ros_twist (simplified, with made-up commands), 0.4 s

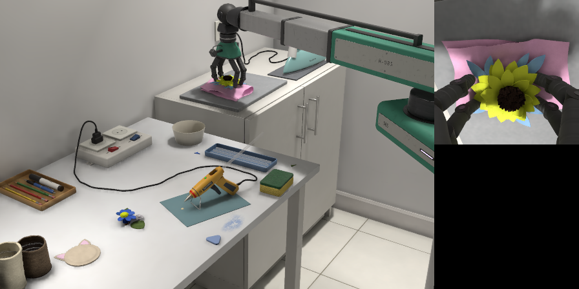R 377 -787 858, 0 0 -100, 55 -84 0, 73, tips 18 -49 147, 18 41 147, -18 43 147, -18 -44 147. Camera 931 1190 1555, -22 -88 -42, -97 26 -2

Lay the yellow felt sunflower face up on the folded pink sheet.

twist: {linear: {x: 0.000, y: 0.000, z: -0.019}, angular: {x: 0.00, y: 0.00, z: 0.00}}
gripper: {position: 0.056}
thumb: {thumb_x: 0.000, thumb_y: 0.007, thumb_z: 0.000}
index: {index_x: 0.000, index_y: -0.006, index_z: -0.002}
middle: {middle_x: 0.000, middle_y: -0.006, middle_z: 0.000}
ring: {ring_x: 0.000, ring_y: 0.008, ring_z: 0.000}
